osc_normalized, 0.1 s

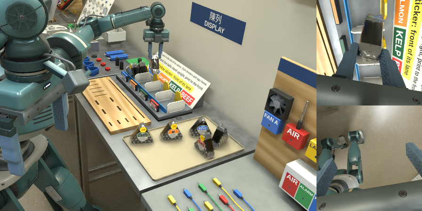R 324 -330 412, 0 0 -100, 0 -100 0, 110. L 243 653 197, 0 -1 -100, 88 47 0, 35. Base. Camera 591 -670 725, -20 84 -50, 96 27 7

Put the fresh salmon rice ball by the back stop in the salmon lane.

[0.000, 0.000, 0.000, 0.000, 0.000, 0.000, -1.00, -0.039, 0.063, -0.045, 0.002, -0.005, 0.130, 0.41, 0.000, 0.000, 0.000]
